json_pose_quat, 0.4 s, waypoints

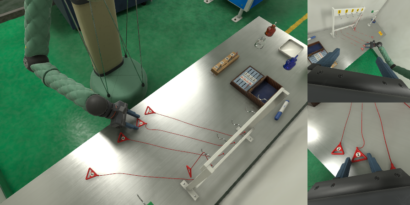R 718 -326 865, 53 53 -66, 71 -71 0, 49. L 693 188 1377, 34 -70 -63, -75 -61 27, 110. Camera 1065 -553 1767, -36 34 -87, 66 75 3
{"right": {"position": [0.718, -0.326, 0.865], "rotation": [0.157, -0.842, -0.349, -0.380], "gripper": 0.049}, "left": {"position": [0.693, 0.188, 1.377], "rotation": [0.287, 0.838, -0.336, 0.319], "gripper": 0.110}}

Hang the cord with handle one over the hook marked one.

{"right": {"position": [0.739, -0.308, 0.918], "rotation": [0.154, -0.845, -0.341, -0.381], "gripper": 0.047}, "left": {"rotation": [0.287, 0.838, -0.336, 0.320]}}
